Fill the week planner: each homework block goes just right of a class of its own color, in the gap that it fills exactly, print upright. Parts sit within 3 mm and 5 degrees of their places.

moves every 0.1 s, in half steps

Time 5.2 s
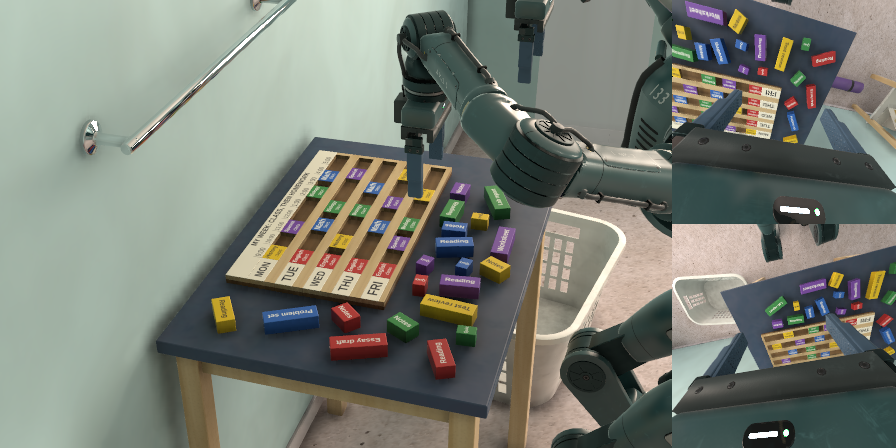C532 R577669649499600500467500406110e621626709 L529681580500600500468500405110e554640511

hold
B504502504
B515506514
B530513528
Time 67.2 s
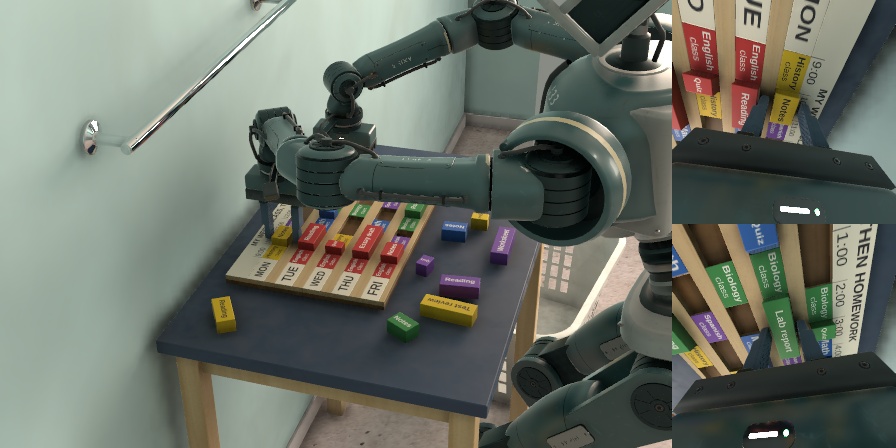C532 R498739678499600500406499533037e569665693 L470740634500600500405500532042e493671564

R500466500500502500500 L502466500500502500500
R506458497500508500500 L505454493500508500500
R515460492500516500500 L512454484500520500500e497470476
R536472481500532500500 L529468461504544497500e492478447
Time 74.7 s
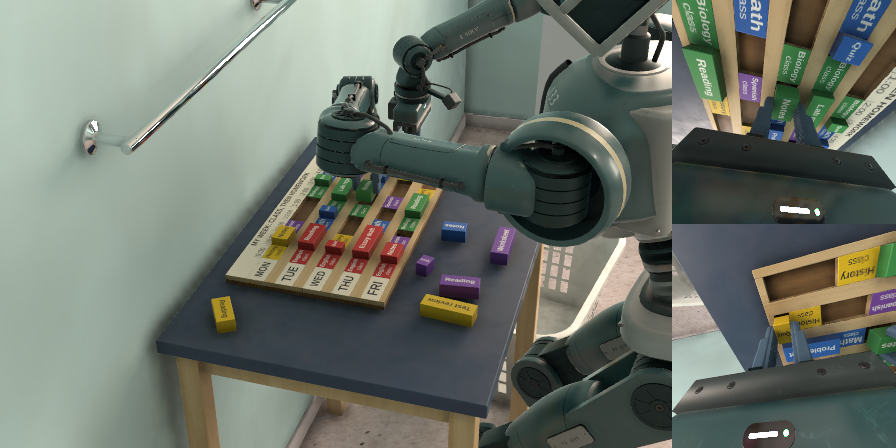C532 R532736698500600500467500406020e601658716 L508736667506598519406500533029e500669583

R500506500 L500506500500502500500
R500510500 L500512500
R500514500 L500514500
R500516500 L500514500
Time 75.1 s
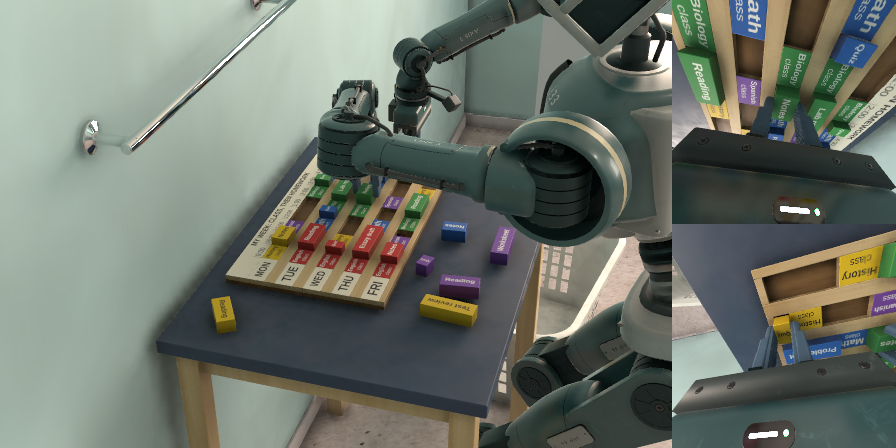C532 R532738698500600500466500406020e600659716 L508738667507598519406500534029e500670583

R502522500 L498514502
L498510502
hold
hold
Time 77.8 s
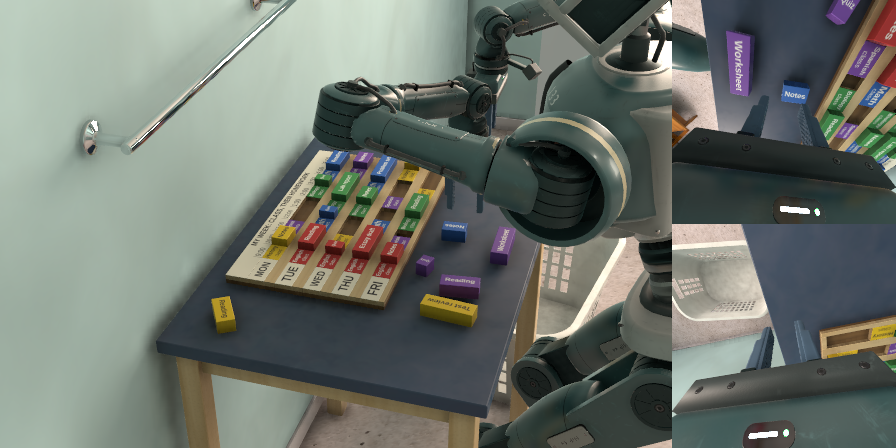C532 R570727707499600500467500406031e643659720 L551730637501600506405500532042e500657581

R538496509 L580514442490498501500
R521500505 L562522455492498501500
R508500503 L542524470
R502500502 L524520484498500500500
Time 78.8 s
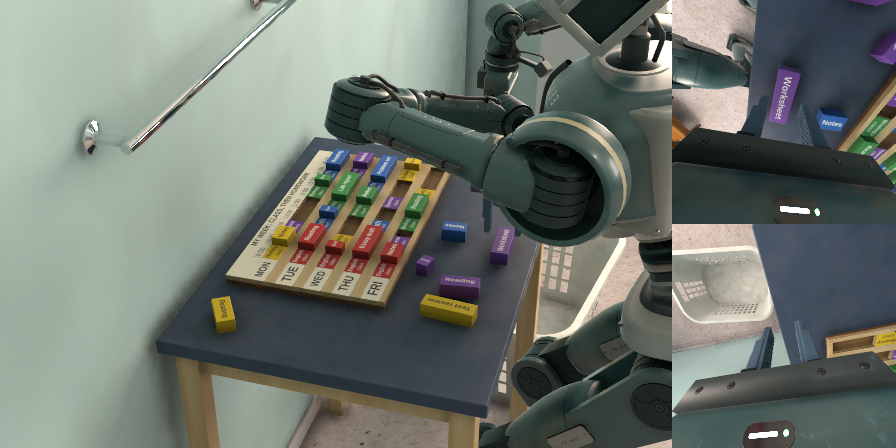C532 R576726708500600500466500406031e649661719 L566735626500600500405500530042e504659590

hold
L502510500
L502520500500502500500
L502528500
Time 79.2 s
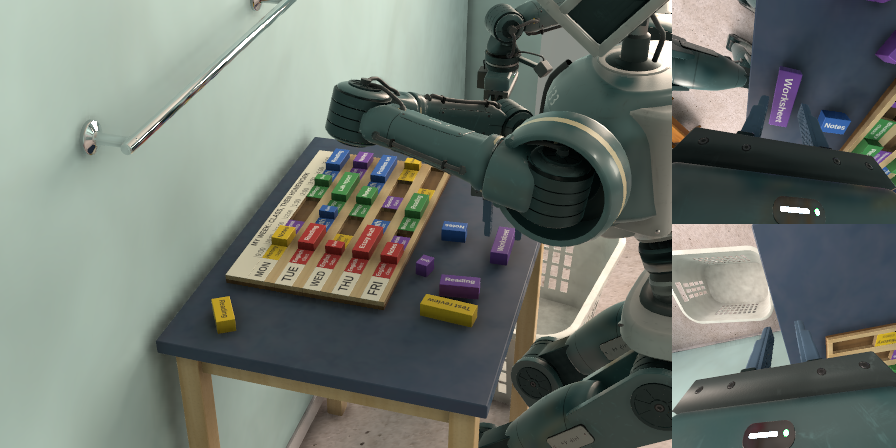C532 R576726708500600500466500406031e649661719 L566738626500600500405500531042e504660590

L500528500
L500524502
L500516500
hold
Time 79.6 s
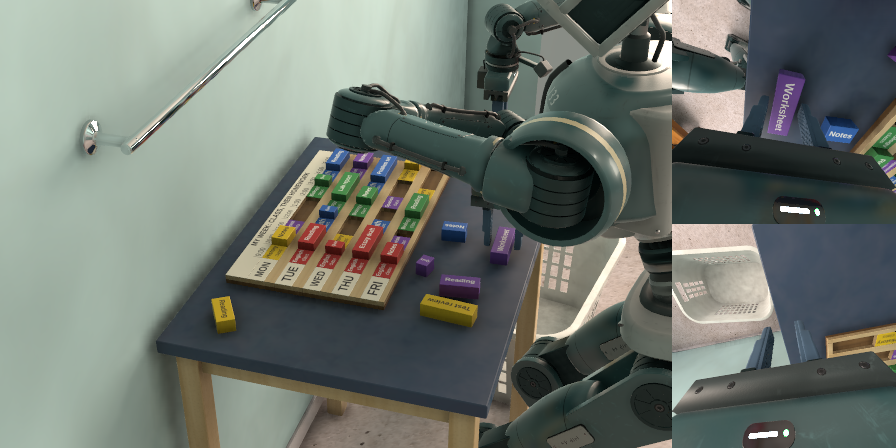C532 R576726708500600500466500406031e649661719 L566743626500600500405500531042e505663591

hold
hold
R500500500500500500524 L500500500500500500475
hold
hold
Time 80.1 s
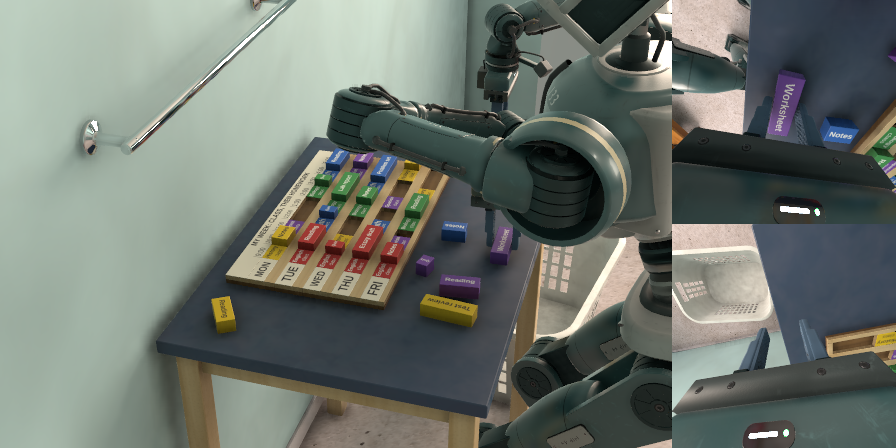C532 R576726708500600500466500406048e649661719 L566743626500600500405500531030e504663591

hold
hold
hold
R500500498500504500500 L500486502
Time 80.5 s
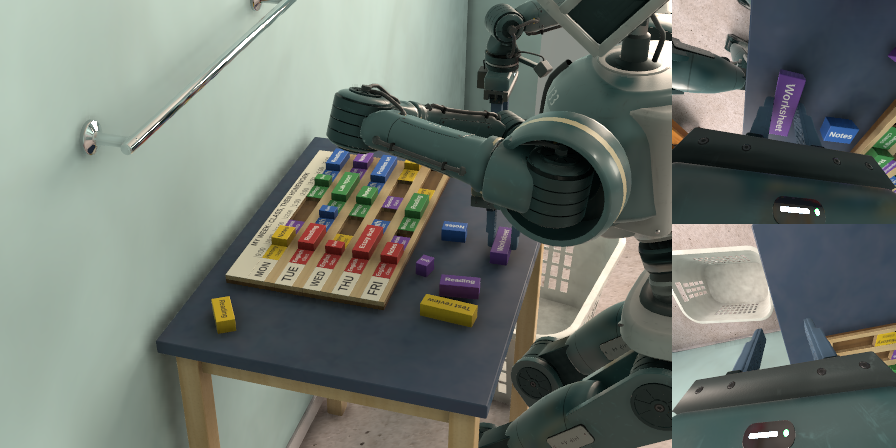C532 R576726708500600500466500406055e649661719 L566742626500600500405500531029e504663591

R497500492500508500500 L500460502
R490502475500520500500 L494444503e498458488
R479504453500536500500 L486446504e495460482
R470504432500546500500 L464460513
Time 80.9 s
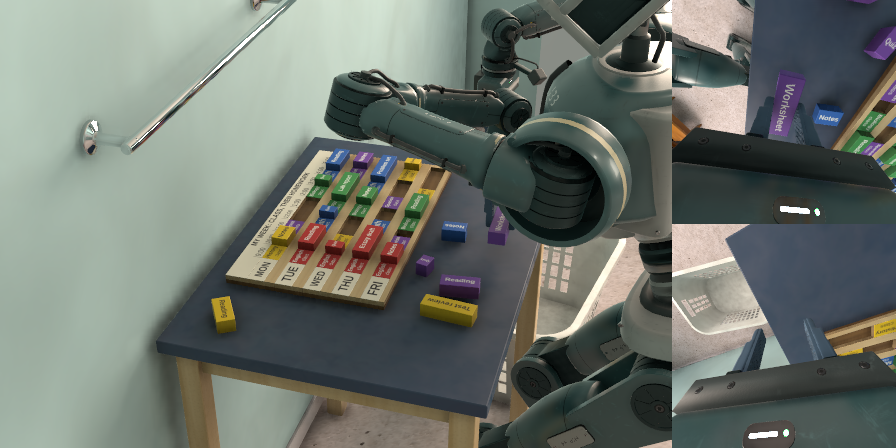C532 R573727703500600500452500412055e645660720 L565733627500600500405500531029e504657589

R466506418500550500500 L431480526
R463508410500552498500e418476506 L401492539
R463506410500552498500e411472501 L381498546
R462506408500552500500e404478494 L370500551
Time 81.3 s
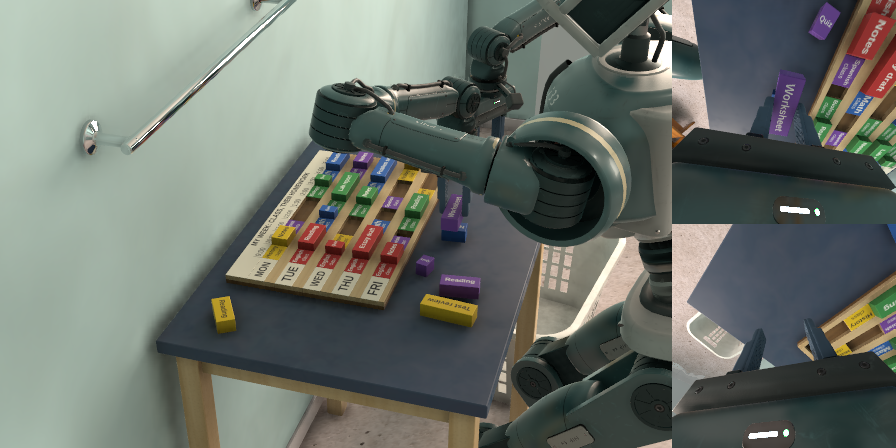C532 R565728685501600500424501435055e628655721 L546730634501600500405501531029e499656579

R463506410500552500500e403484488 L368502551500502502500
R461506411498554500500e400482478 L366502552
R461506411498554500500 L366502552
R463504410500554500500 L368500551500502502500
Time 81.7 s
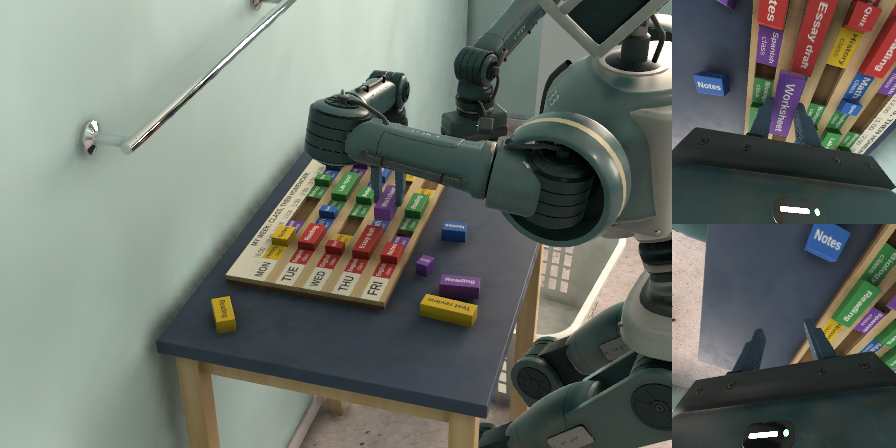C532 R557729665500600500405500469055e606651716 L517730645501600500405501532029e496660575

R463504410500554500500 L368500551e507516523
R464506416500552500500 L376504550e513520536
R466508422500550500500 L384508547e519526548
R472514435498542502500 L404518538502502502500e521528547
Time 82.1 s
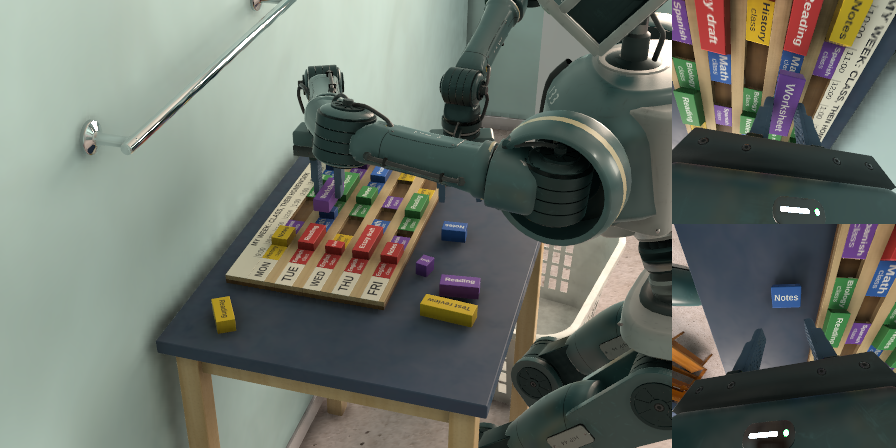C532 R548731645501600500401501510055e586650706 L488731656501600499405501533029e499664582

R479520451498534502500 L428524531e523526545
R487520469500524500500 L455524521
R494516485500514500500 L478522513
R497510494 L493514507
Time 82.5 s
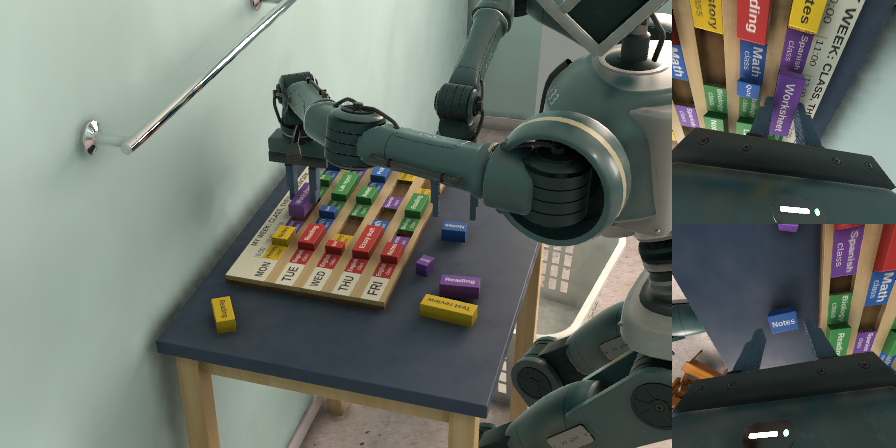C532 R546735639500600500403500525055e579652701 L479736659501600500406500533029e503669589

L501506504
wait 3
L500500500
hold
hold
R502510500 L500502500
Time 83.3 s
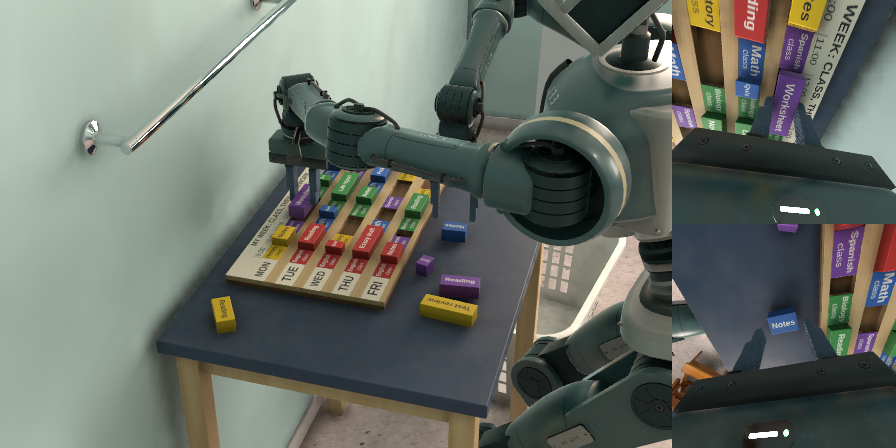C532 R546735639500600500403500525055e579653701 L479736660500600500406500533029e503670589

R502520502500502500500 L502506502500498500500
R502528500 L502510502
R500528500 L500514500
R500524500 L500516500
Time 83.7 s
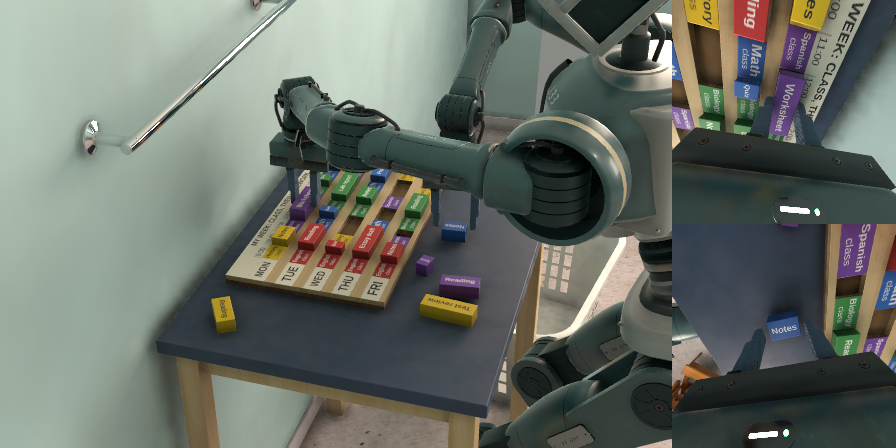C532 R546740639500600500403500526055e578656701 L479738660500600500405500532029e503671590

R500516500 L500514500
L500508500
hold
hold
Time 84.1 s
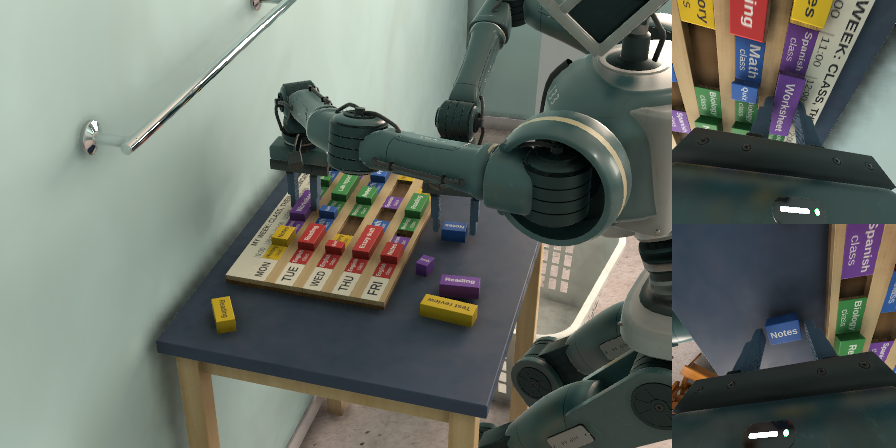C532 R546742640500600500403500526055e577657700 L479740660500600500405500532029e504672590

R500500500500500500475 L500502500500500500511
hold
L500502500
hold
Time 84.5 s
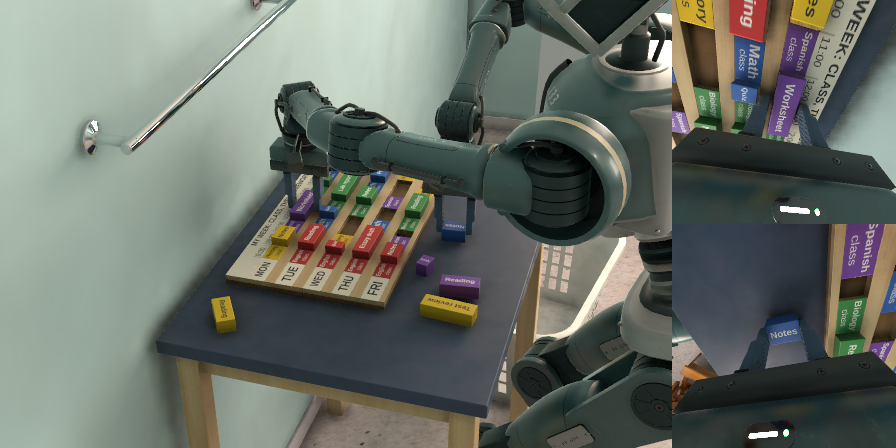C532 R546743640500600500403500526042e577657700 L479740660500600500405500532040e504672590

hold
hold
R500486500 L500490500
R500460500 L500474500
R498444502500504500500 L499460496
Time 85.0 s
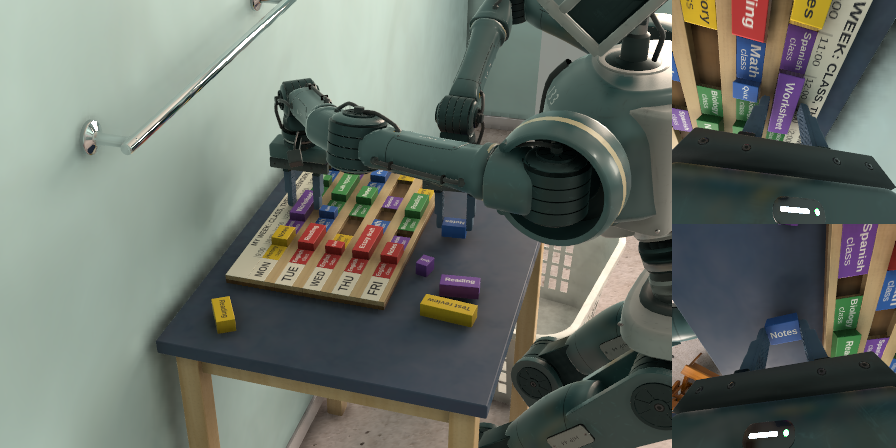C532 R546740639500600500403500526042e578655701 L479739660500600500405500532040e503671590

R494448503500512500500 L501454490
R485462506500530498500 L502460471
R471480512500554498500e501484496 L506476447e469470438
R458492518500568500500 L507488422
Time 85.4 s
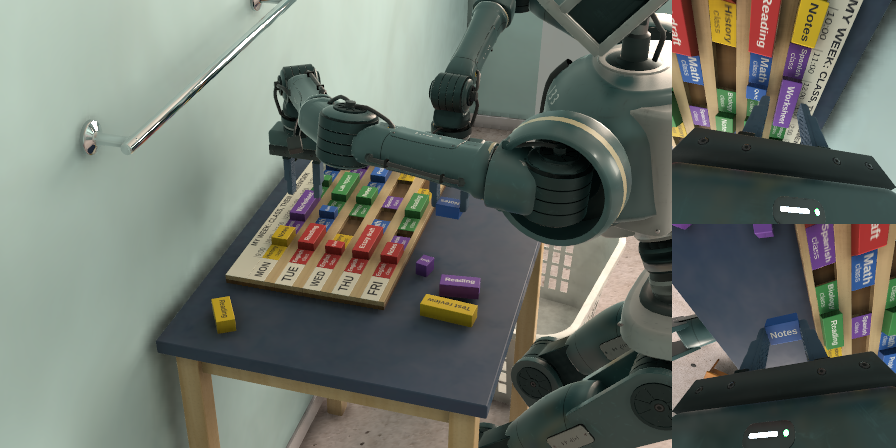C532 R543730641500600499412501547042e580650701 L480730654500600500405500532040e499665582

R451498523502574500500 L508494404
R447500526502576500500 L509496398
R447502526502578500500 L509496396
R445500526500578500500 L509496394e487484395
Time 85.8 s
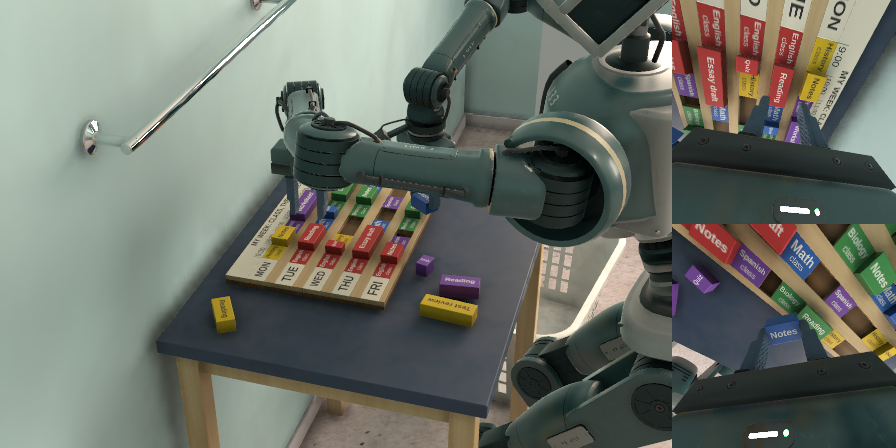C532 R532730646500600500451500587042e578650699 L482729633499600501405499532040e492662559

R445500524500578500500 L509496394
R449504524502578500500 L509496396
R453510521502574500500e484502484 L509496396498500498500
R460516518500564500500e486502486 L509496396
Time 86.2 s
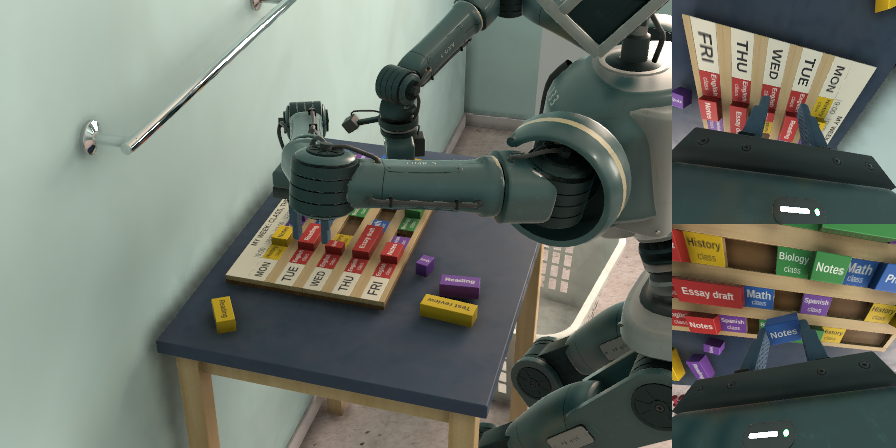C532 R521731651501600500505500600042e575651697 L484728610500600500405500532040e492660537

R470522514500550502500 L509494396
R483524509500534502500 L507494396
R490520503500518500500 L509496396
R496512501500508500500 L508496402
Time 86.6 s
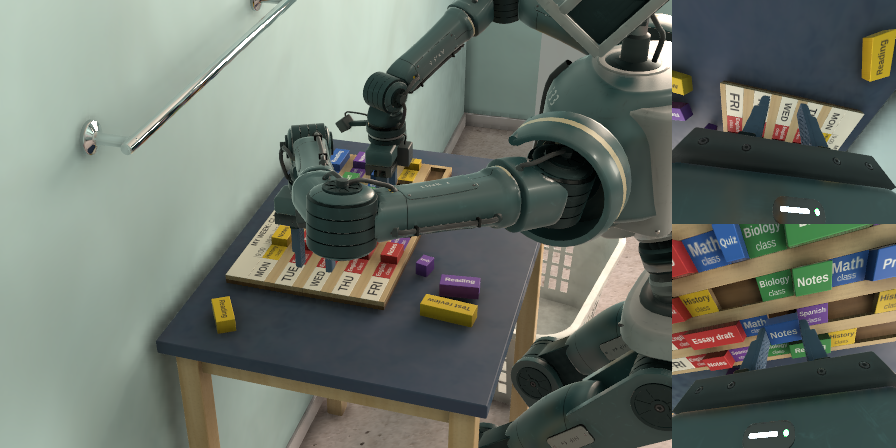C532 R516735654500600500532500595042e573653695 L486727588500600500405500532040e499661514

L507496412
L507496424
L506498445
L503498463
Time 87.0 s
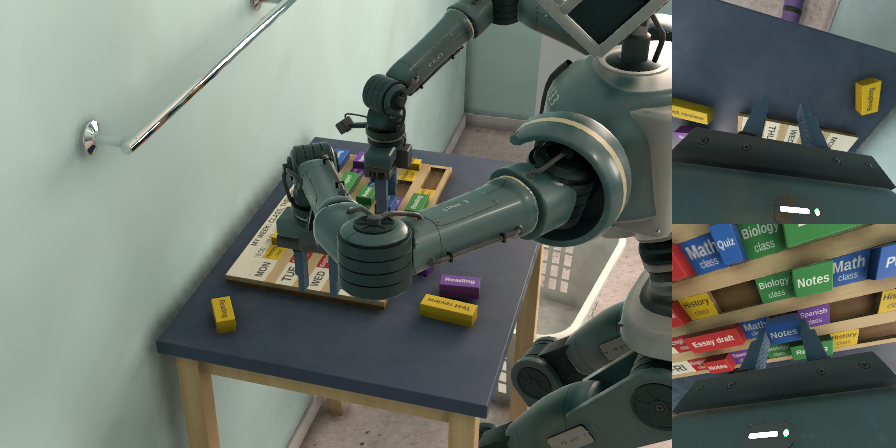C532 R516736653500600500534500594042e573654695 L487726571500600500405500533040e508664500

L499498482
L499500494
L500500498
hold
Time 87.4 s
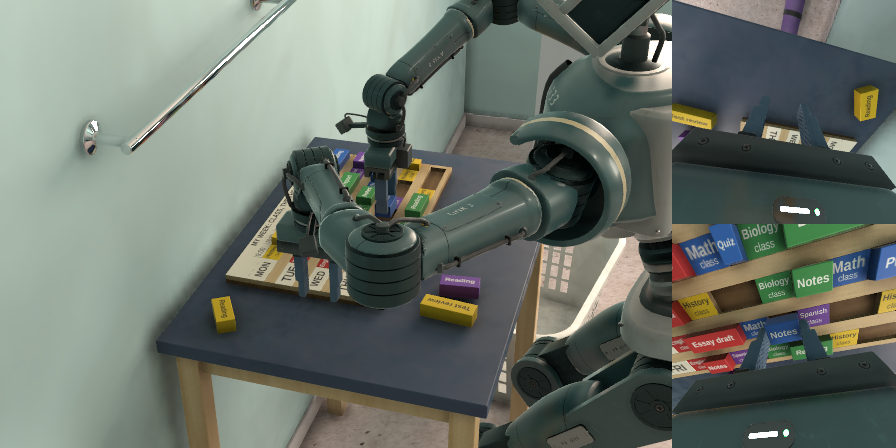C532 R516736654500600500534500594042e573654695 L487726569500600500405500532040e509665497

hold
hold
R500504502
R502508502502500500500
R502512502
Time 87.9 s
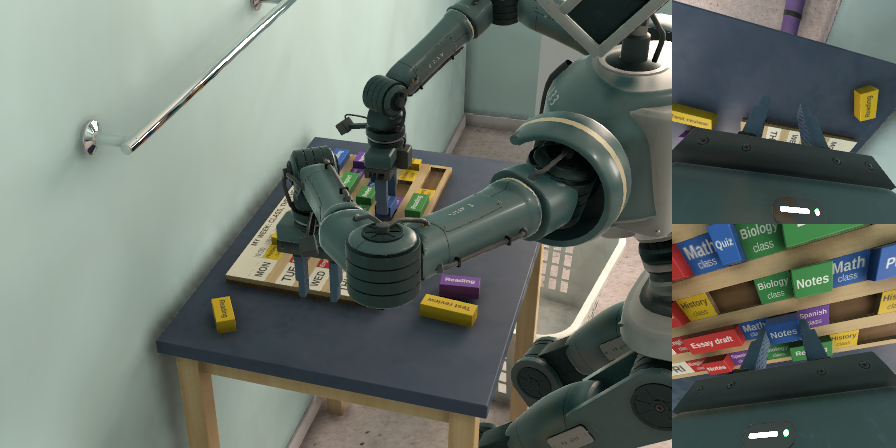C532 R516737654500600500533500594042e573654695 L487726569500600500405500532040e509665498

R500514498
R500516500
R500516500
hold
